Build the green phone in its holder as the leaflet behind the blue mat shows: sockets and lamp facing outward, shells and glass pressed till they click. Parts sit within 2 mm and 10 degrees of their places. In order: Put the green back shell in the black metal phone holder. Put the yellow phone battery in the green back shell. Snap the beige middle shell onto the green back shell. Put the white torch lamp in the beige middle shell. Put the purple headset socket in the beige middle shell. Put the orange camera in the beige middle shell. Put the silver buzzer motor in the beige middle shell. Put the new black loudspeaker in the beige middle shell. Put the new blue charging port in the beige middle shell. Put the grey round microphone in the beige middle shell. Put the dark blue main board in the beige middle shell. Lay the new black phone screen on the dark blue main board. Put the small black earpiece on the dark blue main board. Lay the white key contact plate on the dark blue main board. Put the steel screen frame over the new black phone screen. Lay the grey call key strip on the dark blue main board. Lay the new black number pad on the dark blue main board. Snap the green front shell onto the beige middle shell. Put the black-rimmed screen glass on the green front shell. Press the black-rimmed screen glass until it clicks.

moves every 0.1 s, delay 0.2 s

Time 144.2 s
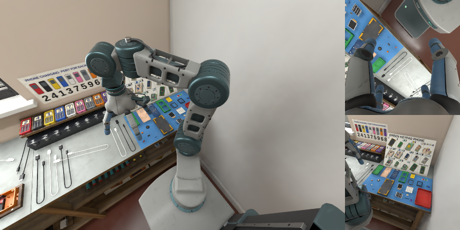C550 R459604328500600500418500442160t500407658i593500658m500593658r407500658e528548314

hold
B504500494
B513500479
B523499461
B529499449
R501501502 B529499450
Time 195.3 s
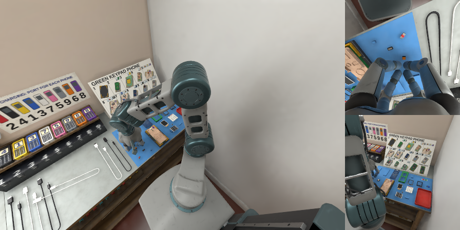C550 R452655330493599516407488535013t500483657i516500657m500515657r484500657e516549315

hold
R500502501
R500505500
R499508500
R499509500
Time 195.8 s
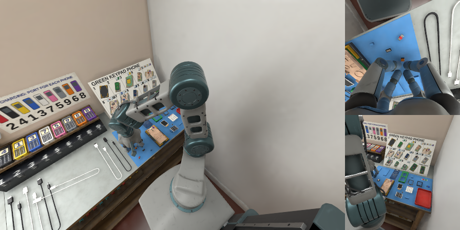C550 R452656329493598516407488535013t500483657i516500657m500516658r484500657e514549315

R500507500
R500504500
hold
R500501500
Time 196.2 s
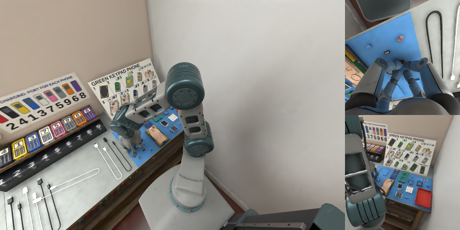C550 R451659329493598516407488535013t500483657i516500657m500516658r484500657e512550315

Rt500505500i496500500m500495500r504500500
hold
Rt500505500i496500500m500495500
Rt500505500i495500500m500495500r504500500
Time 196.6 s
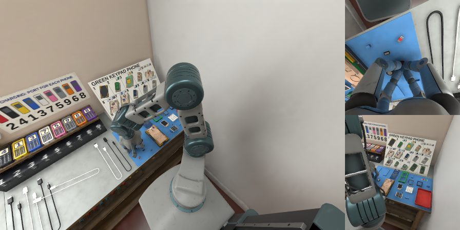C550 R451660329493598516407488535012t500484658i516500657m500515658r485500657e512550315

Rt500505500i495500500m500494500r504500500
Rt500501499i500500499m500494499r505500500
Ri500500499r506500500
Rt500504498i495500498r503500498
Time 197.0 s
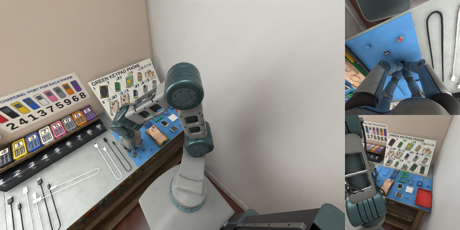C550 R451660329493598516407488535003t500489659i513500659m500511659r488500658e512550315

Rt500506498i493500498m500493496r505500497
hold
R500500500
hold
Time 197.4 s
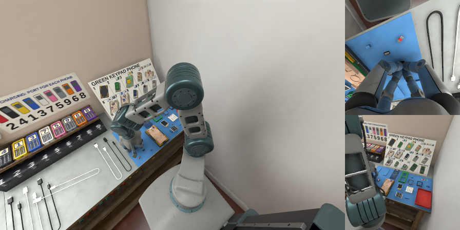C550 R451660329493598516407488535002t500489659i513500659m500510659r488500658e512550315

hold
R500499500
R501496501
R503492504500499500500
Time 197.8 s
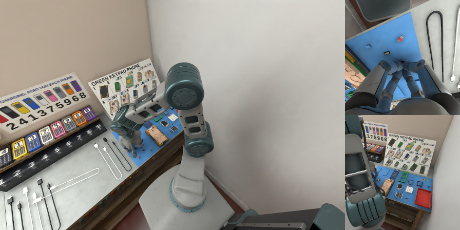C550 R451660329493598516407488535002t500489659i513500659m500510659r488500658e512550315

R507488509500497500500
R513485516500494500500
R518484522500492500500
R523487528500491500500
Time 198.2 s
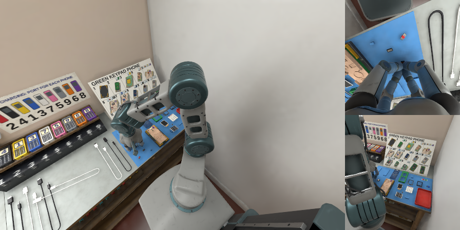C550 R453657331492598516407488533002t500489658i513500659m500510659r488500658e515549315

R525492531500489500500
R525497531500488500500
R524500530500489499500
R521502527500491499500
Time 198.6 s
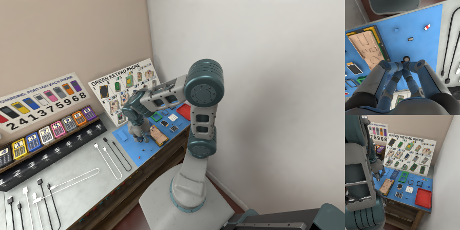C550 R463651344490598514402487518002t500489658i513500659m500510659r488500658e528548316

R517503522501493500500
R512503515501495500500
R508502508500497500500
R503501504
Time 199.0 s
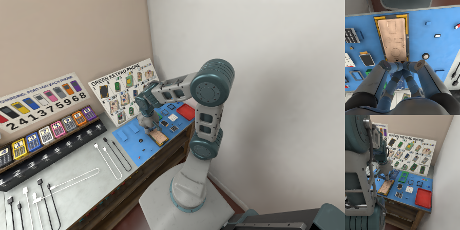C550 R470652354488599513401488506002t500489658i513500659m500510659r488500658e531548316

hold
hold
hold
R500502500500501500500
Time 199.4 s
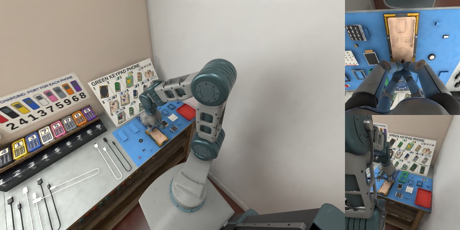C550 R472652356488599512401488504002t500489658i513500659m500510659r488500658e531548317

R500503500500503500500
R500504500500504500500
R500505500500504500500
R500504500
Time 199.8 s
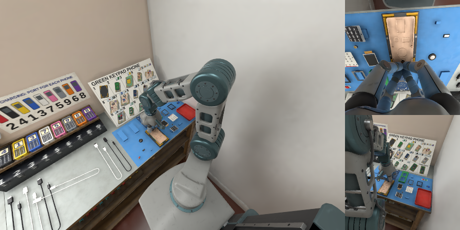C550 R472653356488599513401488506002t500489658i513500659m500510659r488500658e531548317

R500503500
hold
hold
hold
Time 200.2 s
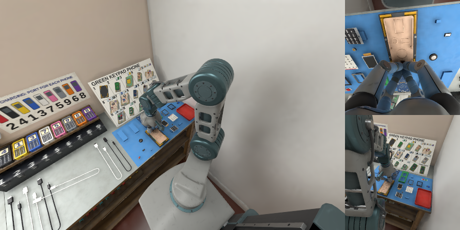C550 R472655356489599513401487509002t500489658i513500659m500510659r488500658e530548317

R501501500500501500500
Rt500503498i496500497m500497498r503500498
R500500500t500499499i500500498m500502498r499500499
Rt500496499i502500499m500505499r497500499
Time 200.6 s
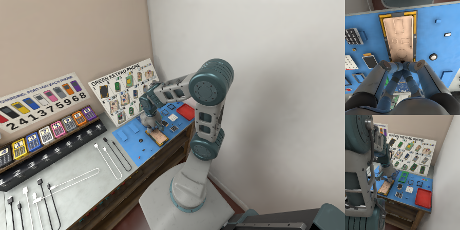C550 R473655356489598513401487510002t500489658i513500659m500510659r488500658e530548317

R500500500i502500499r497500499
Rt500497500
hold
hold
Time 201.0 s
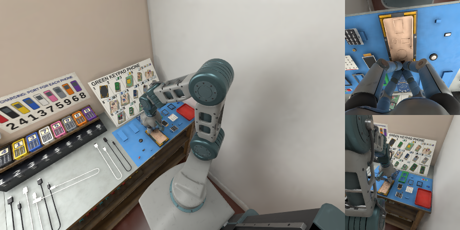C550 R473655356489599513401487510011t500485658i515500657m500515658r485500657e530548317

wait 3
R500498500
R500496500
R500493500
R500490500
R500491500
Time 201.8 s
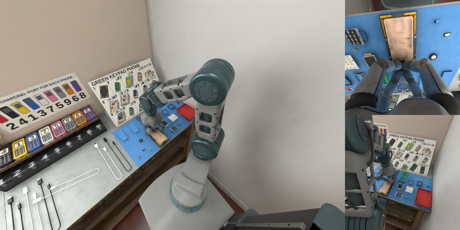C550 R473654356489599513401488510011t500485658i515500657m500515658r485500657e530548317

R500494500
R499497500
hold
hold
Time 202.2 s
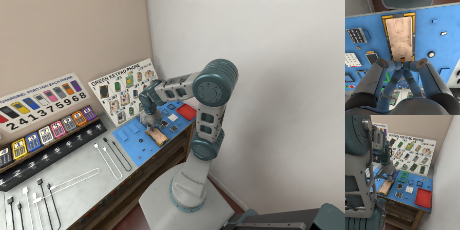C550 R473651356489598513401487510011t500485658i515500657m500515658r485500657e532548316

hold
R499499495500498501500
R497498489500495502500
R494497480500491503500
R491496472500488504500
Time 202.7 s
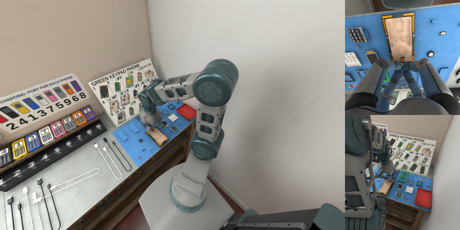C550 R472650355488598513401487509011t500485658i515500657m500515658r485500657e533548315

R487496464500484506500
R486496459500482507500
R486499458501482507500
R486502458501482507500t500496500i504500500m500504500r496500500e509500494
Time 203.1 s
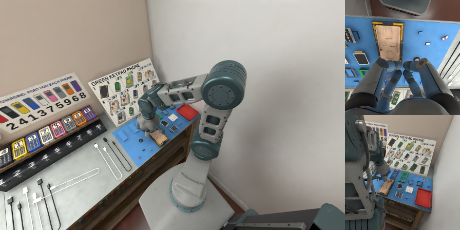C550 R468649344480597510402481492011t500485658i515500657m500515658r485500657e538547312

R487507460502483507500e503500493
R489510463502485507500e499500495
R490512471501487506500m500502500e495501498
R492512478501490505500e493501498
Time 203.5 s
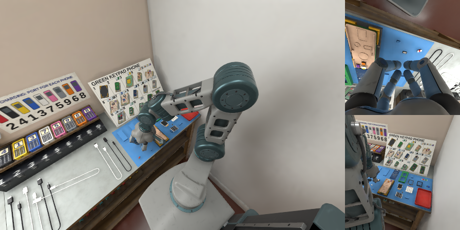C550 R462649326468595506410472466016t500482658i518500657m500517658r482500657e541547310

R495510484501493503500e493501497
R497506490501496502500e495501497
R498503496
hold
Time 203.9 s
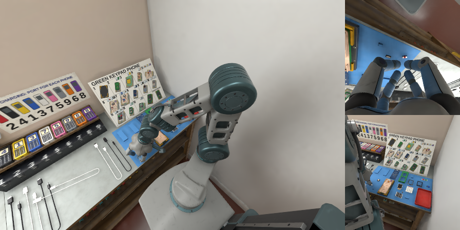C550 R459654316461592503419467452019t500481658i519500657m500519658r481500657e539548309

hold
hold
R500502500
R500505500
R500508500500499500500
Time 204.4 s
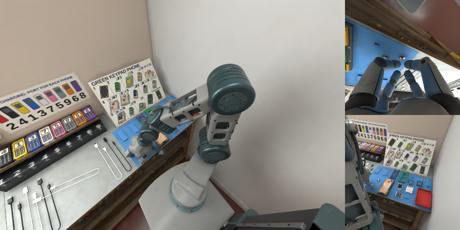C550 R458655314460592503419467451019t500481658i519500657m500519658r481500657e538548309

R501509500
R500507500
R500505500
hold
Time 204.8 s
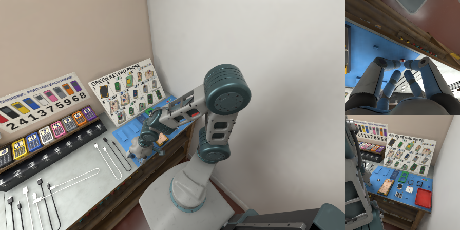C550 R458658314460592502420467450019t500481658i519500657m500519658r481500657e535548309

hold
hold
Rt500505500i495500500m500494500r504500500
hold
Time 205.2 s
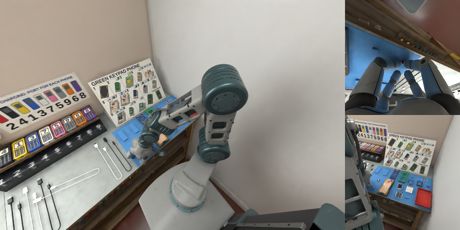C550 R458659314460592502420467450019t500481658i519500657m500519658r481500657e535548309

Rt500506500m500494500r504500500
Rt500501499i499500499m500498499r500500499
Rt500502498i497500498m500498498r502500499
hold
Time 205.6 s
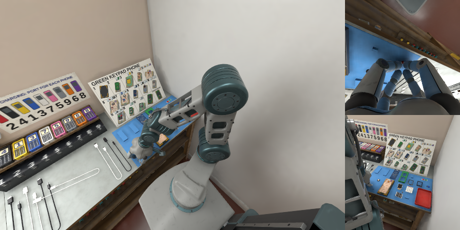C550 R458659314460592502420467450009t500485658i516500658m500514658r485500657e535548309

hold
hold
R500498500
R501496501500501500500
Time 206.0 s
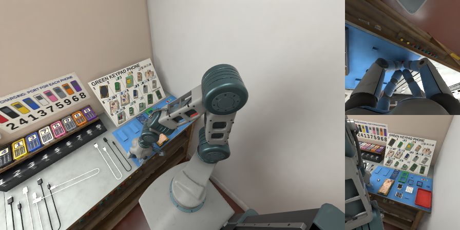C550 R458659314460592502420467450008t500485657i517500658m500512656r486500656e535548309

R504491505500503500500
R508487510499506500500
R514484518499510499500
R520484524500513499500
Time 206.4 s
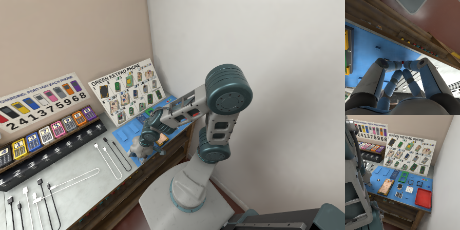C550 R460656316460592504418467453008t500485657i517500658m500512656r486500656e537548309

R524487529500516499500
R527492532500519499500e520500486
R526497534500519500500e513501484
R526501532500518500500
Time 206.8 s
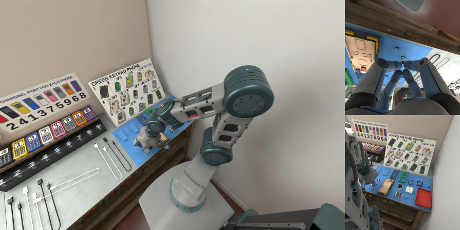C550 R470650329463592512409467474008t500485657i517500658m500512656r486500656e549547304

R522503528500516501500
R518504523500513501500
R513503515501509500500e499500494
R508502509501506500500
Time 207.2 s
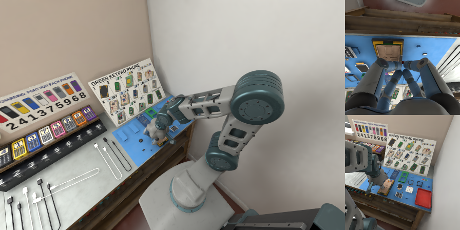C550 R479651341466592520406466496008t500485657i517500658m500512656r486500656e552547301

R503500504
hold
hold
hold
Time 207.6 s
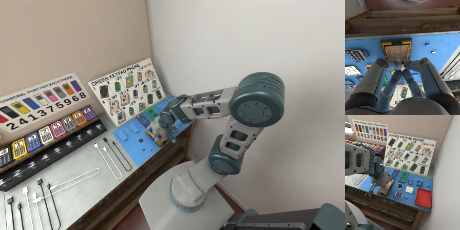C550 R481651343467592522406466501008t500485657i517500658m500512656r486500656e552547299

R500502500
R501504500500501500500
R501505500
R501505499500501500500
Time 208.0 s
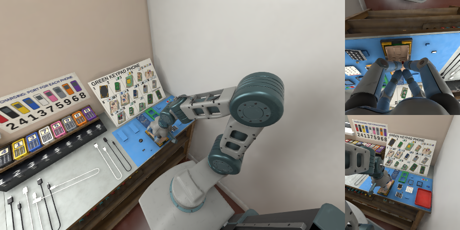C550 R481652344467592523406466501008t500485657i517500658m500512656r486500656e551547300

hold
R500502500
hold
hold
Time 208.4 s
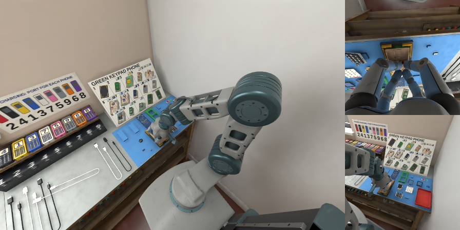C550 R482654343467592523406466502008t500485657i517500658m500512656r486500656e551548300

hold
hold
hold
Rt500501500i498500499m500501501r499500500
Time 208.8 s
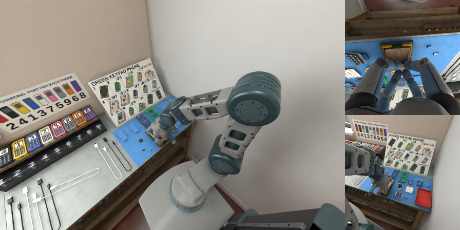C550 R482654343467592523406466502008t500485657i517500658m500512656r486500656e550548300

Rt500498500i500500499m500505501r496500501
Rt500496500i502500500m500507501r495500501
Rt500496500i503500500m500506501
hold
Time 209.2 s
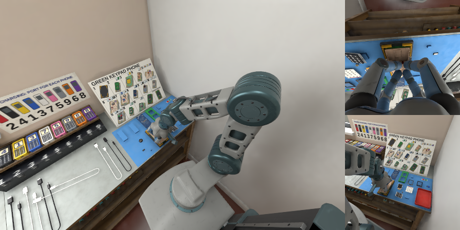C550 R482654343467592523406466502013t500483657i517500657m500516657r483500657e550548300

Ri501500500
hold
R500499500
R500498500
R500496500
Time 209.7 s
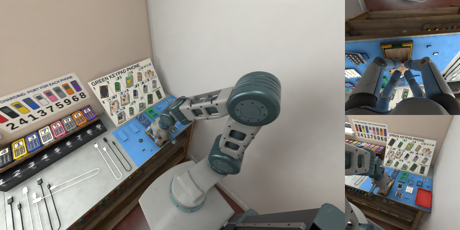C550 R482654343467592523406466502019t500481657i519500657m500519657r481500657e550548300

R500493500
R500490500
R500491500
R500494500
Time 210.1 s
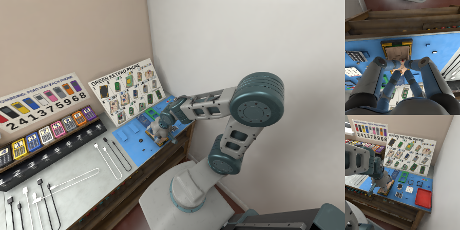C550 R482652343467592523406466502019t500481657i519500657m500519657r481500657e552547300

R499497500
hold
hold
hold
